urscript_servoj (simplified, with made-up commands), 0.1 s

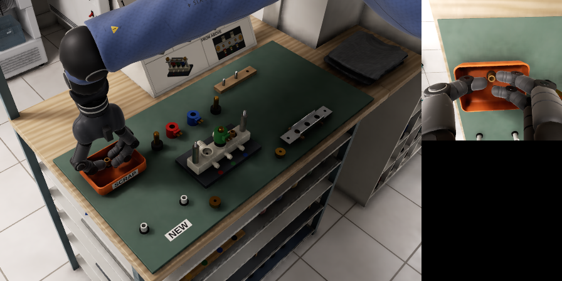R joints 108 -10 -127 63 -63 33 -95, 885 190 24, -1 -4 -100, -18 -98 4, 11, tips 0 -20 158, 15 17 161, -15 11 158. Torso joints 605. Base. Camera 297 534 785, 44 -54 -72, -75 -66 4
servoj([1.8906, -0.1747, -2.2146, 1.0927, -1.1083, 0.5837, -1.6624])
rq_move(236)
set_thumb([0.000, -0.020, 0.158])
set_index([0.015, 0.017, 0.161])
set_middle([-0.015, 0.011, 0.158])
set_torso([0.605])
set_base([0.000, 0.000, 0.0000])

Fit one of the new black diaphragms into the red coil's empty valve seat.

servoj([1.9078, -0.1725, -2.2094, 1.0961, -1.1179, 0.5962, -1.6663])
rq_move(235)
set_thumb([0.000, -0.018, 0.158])
set_index([0.015, 0.017, 0.160])
set_middle([-0.015, 0.015, 0.159])
set_base([0.000, 0.000, 0.0001])
